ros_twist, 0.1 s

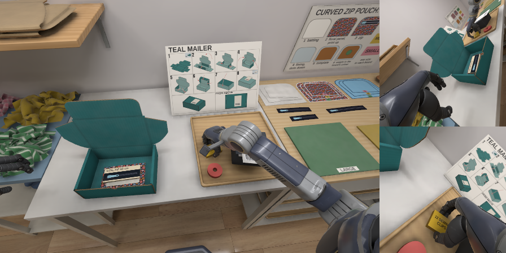R 483 -138 841, 3 -1 -100, 95 31 2, 40, tips 15 17 124, 24 72 125, 6 72 125, -9 40 60, -21 39 54. L 363 421 976, 37 -9 -93, -68 65 -33, 48, tips 15 -15 124, 24 -78 126, 7 -78 125, -10 -41 66, -21 -39 59. Base. Head -7 49. Camera 110 -8 1412, 66 -8 -75, -12 -99 0

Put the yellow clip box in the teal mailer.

right_twist: {linear: {x: -0.004, y: -0.001, z: 0.010}, angular: {x: 0.00, y: 0.00, z: 0.00}}
right_gripper: {position: 0.025}
right_thumb: {thumb_x: 0.000, thumb_y: 0.000, thumb_z: 0.000}
right_index: {index_x: 0.000, index_y: 0.000, index_z: 0.000}
right_middle: {middle_x: 0.000, middle_y: 0.000, middle_z: 0.000}
right_ring: {ring_x: 0.000, ring_y: 0.000, ring_z: 0.000}
right_little: {little_x: -0.003, little_y: 0.010, little_z: -0.014}
left_twist: {linear: {x: 0.000, y: 0.000, z: 0.000}, angular: {x: 0.00, y: 0.00, z: 0.00}}
left_gripper: {position: 0.048}
left_thumb: {thumb_x: 0.000, thumb_y: 0.000, thumb_z: 0.000}
left_index: {index_x: 0.000, index_y: 0.000, index_z: 0.000}
left_middle: {middle_x: 0.000, middle_y: 0.000, middle_z: 0.000}
left_ring: {ring_x: 0.000, ring_y: 0.000, ring_z: 0.000}
left_little: {little_x: 0.000, little_y: 0.000, little_z: 0.000}
cmd_vel: {linear: {x: 0.000, y: 0.000}, angular: {z: 0.00}}
head: {pan: 0.00, tilt: 0.00}
